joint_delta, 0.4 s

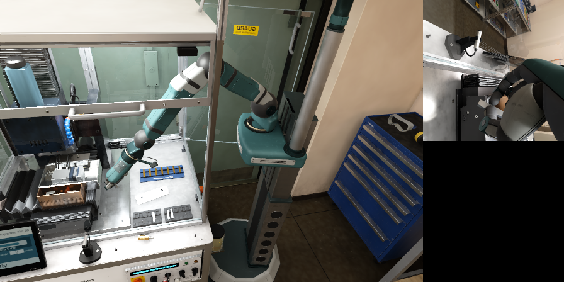R joints -26 47 95 -6 -39, 657 284 1143, 37 -24 -90, 56 83 1, 0, tips 18 36 107, 20 54 107, 7 45 63. Torso joints 901. Base. Camera 323 1013 1958, -4 -79 -62, -100 0 7

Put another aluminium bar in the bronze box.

R519588243697259500t501507496i501494497m500500500 B500500500
